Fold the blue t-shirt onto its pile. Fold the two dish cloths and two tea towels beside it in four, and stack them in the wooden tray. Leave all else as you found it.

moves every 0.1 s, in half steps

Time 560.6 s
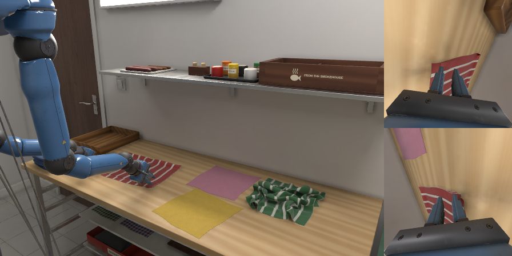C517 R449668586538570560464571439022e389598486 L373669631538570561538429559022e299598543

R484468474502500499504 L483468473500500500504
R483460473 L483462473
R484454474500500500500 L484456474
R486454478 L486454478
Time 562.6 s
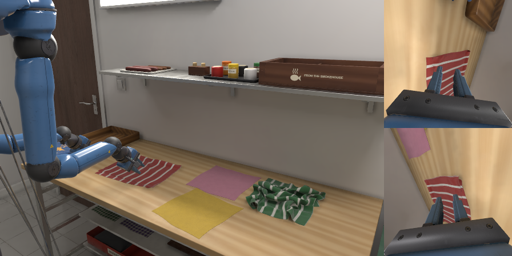C517 R438650580534572560455569443026e383597473 L370652627535571561544430556029e293598537

R457472518504510521500 L510474537504510516500
R457472518502510521500 L512474536504510516500
R458470519500510522500 L511474535504510516500
R459472521499510521500 L509474536504512516500
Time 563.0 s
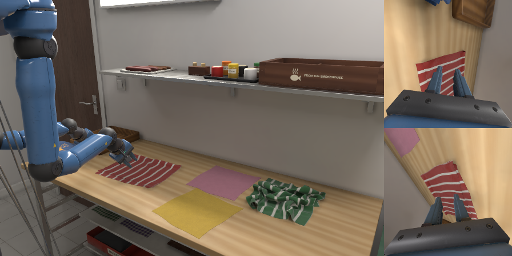C517 R427643584526577559439560449029e385598475 L372645636531573561558435549029e299598543

R459474521501510520500 L510474537503512514500
R459472521499510521500 L510474537501512515500
R460474523498512519500 L511474535501512515500
R461474525498512519500 L511474535501512515503
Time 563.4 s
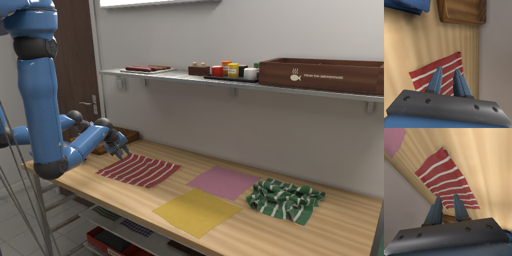C517 R419638589520580557428551454029e387598479 L374640644528576559569441543029e305597550

R460474523497512520500 L509474536499512516500
R461474525497512520500 L510474537499514516500
R459476526496512518500 L512476536499514516500
R459476526495514516503 L511474535499514516500
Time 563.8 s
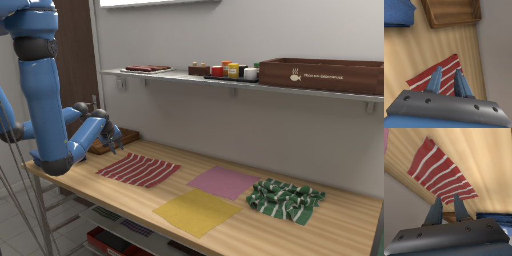C517 R409632595513584553416537461029e388598486 L377634653524579556581451534032e312595559

R462476527493514517500 L509474536497514515500
R463476528493514517500 L509474536497514515500
R463476533491516518500 L511474535497516515500
R463478533490516516500 L511474535495516516500
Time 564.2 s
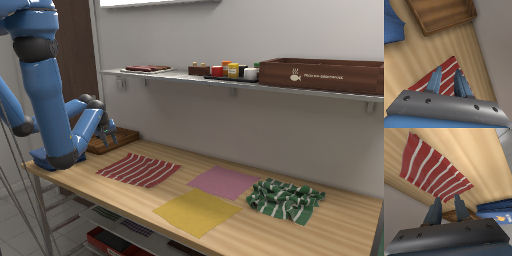C517 R402627600508587548409526469032e389597497 L379629660521583552588461526032e318591568

R466478534489516514500 L510474537493518517500
R467478535487518514500 L510474537493518517500
R466476538487518514500 L512474536492518515500
R467478537484518513500 L511474535490518516500
